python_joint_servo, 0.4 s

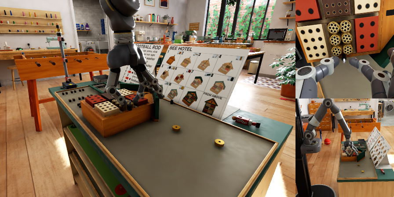R joints 2 29 11 126 -23 26 32, 496 53 117, 6 -1 -100, 96 -28 6, 21, tips 0 -24 176, 30 103 172, 0 20 178, -30 104 172. Torso joints 768. Camera 186 -328 309, 67 65 -36, 69 -72 0
arm.servo_j([0.041, 0.511, 0.190, 2.204, -0.399, 0.448, 0.556])
arm.gripper.move(0.021)
arm.move_thumb(0.000, -0.024, 0.176)
arm.move_index(0.030, 0.103, 0.172)
arm.move_middle(0.000, 0.020, 0.178)
arm.move_ring(-0.030, 0.104, 0.172)
torso.move(0.768)

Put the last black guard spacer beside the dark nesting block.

arm.servo_j([0.044, 0.456, 0.197, 2.131, -0.371, 0.594, 0.552])
arm.gripper.move(0.023)
arm.move_thumb(0.000, -0.025, 0.176)
arm.move_index(0.030, 0.124, 0.158)
arm.move_middle(0.000, 0.022, 0.178)
arm.move_ring(-0.030, 0.124, 0.158)
